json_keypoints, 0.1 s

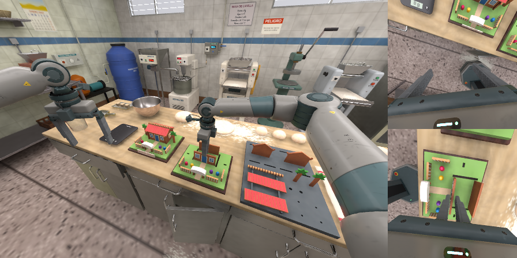R 621 -108 101, 0 0 -100, 89 -45 0, 17. L 575 366 252, 0 0 -100, 0 -100 0, 128. Base. Camera 145 -6 593, 81 -7 -58, -9 -100 0
{"right": {"points": [621.2, -108.1, 221.2, 604.7, -100.1, 101.2, 637.6, -116.8, 101.2]}, "left": {"points": [575.7, 366.0, 371.9, 575.3, 292.0, 251.9, 575.4, 440.0, 251.9]}, "base": [0.0, 0.0, 0.000]}

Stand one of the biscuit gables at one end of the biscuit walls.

{"right": {"points": [622.9, -130.4, 259.8, 606.5, -122.2, 139.8, 639.4, -138.9, 139.8]}, "left": {"points": [575.4, 366.0, 371.8, 575.2, 292.1, 251.8, 575.2, 440.1, 251.9]}, "base": [-0.2, 0.0, 0.000]}
